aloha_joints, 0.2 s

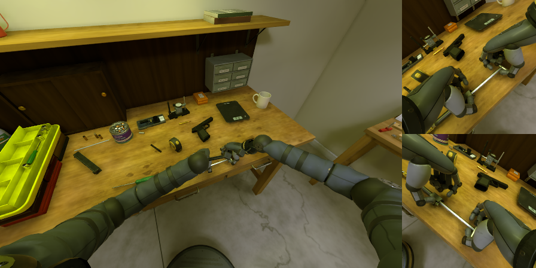R joints 54 41 -76 88 75 -40 6, 545 -104 -2, -17 20 -97, 78 63 0, 11, tips 17 29 106, 18 66 108, 7 43 74, -10 40 66, -21 39 60. L joints 30 14 -57 104 3 -83 74, 504 -16 17, 4 -24 -97, -99 -16 0, 17, tips 17 -24 107, 17 -69 108, 6 -43 74, -10 -40 66, -21 -39 60. Torso joints 802. Head 3 46. Camera 129 5 615, 69 4 -72, 5 -100 0
[0.528, 0.248, -0.995, 1.808, 0.058, -1.441, 1.288, 0.18, 0.017, -0.024, 0.107, 0.017, -0.069, 0.108, 0.006, -0.043, 0.074, -0.010, -0.040, 0.066, -0.021, -0.039, 0.060, 0.942, 0.714, -1.330, 1.535, 1.309, -0.707, 0.109, 0.11, 0.017, 0.029, 0.106, 0.018, 0.066, 0.108, 0.007, 0.043, 0.074, -0.010, 0.040, 0.066, -0.021, 0.039, 0.060, 0.802, 0.054, 0.804]

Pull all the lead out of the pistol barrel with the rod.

[0.526, 0.221, -1.002, 1.774, 0.034, -1.437, 1.305, 0.10, 0.017, -0.029, 0.107, 0.017, -0.064, 0.108, 0.006, -0.043, 0.074, -0.010, -0.040, 0.066, -0.021, -0.039, 0.060, 0.933, 0.716, -1.329, 1.525, 1.320, -0.693, 0.088, 0.04, 0.018, 0.034, 0.106, 0.018, 0.061, 0.108, 0.007, 0.043, 0.074, -0.010, 0.040, 0.066, -0.021, 0.039, 0.060, 0.802, 0.055, 0.804]
